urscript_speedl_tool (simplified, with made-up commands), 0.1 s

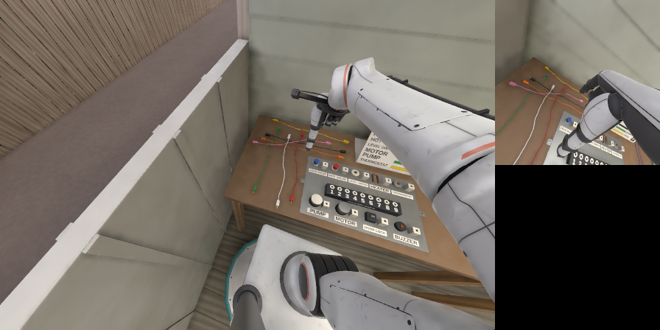R 251 452 458, 0 100 0, 37 0 93, 100, tips 21 -16 175, 22 148 176, 9 62 106, -14 57 94, -30 54 86. Base. Head 22 56. Camera 751, 0 83 55, 100 0 0

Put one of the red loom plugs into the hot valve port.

speedl(in_tool([-0.001, 0.004, -0.003, 0.00, 0.00, 0.00]), a=5)
rq_move(72)
set_thumb([0.000, 0.000, 0.000])
set_index([-0.003, -0.046, 0.010])
set_middle([0.000, 0.000, 0.000])
set_ring([0.000, 0.000, 0.000])
set_little([0.000, 0.000, 0.000])
set_base([0.000, 0.000, 0.00])
set_head([0.00, 0.00])
